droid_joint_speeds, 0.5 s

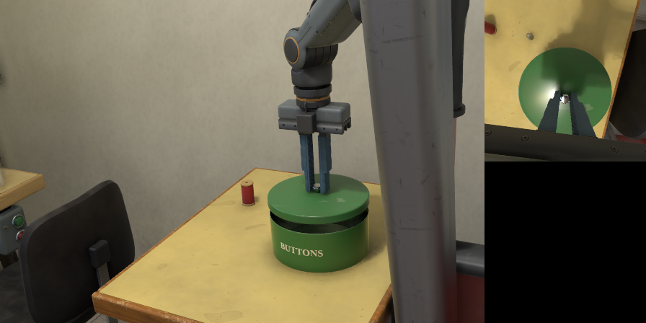R joints -59 29 99 0 51 59, 388 510 140, 0 0 -100, 0 -100 0, 20. Torso joints 493. Camera -600 71 629, 79 49 -37, 49 -87 -9

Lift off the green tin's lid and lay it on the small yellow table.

[-0.03, 0.01, -0.03, 0.00, 0.03, 0.03, 1.00, 0.000]
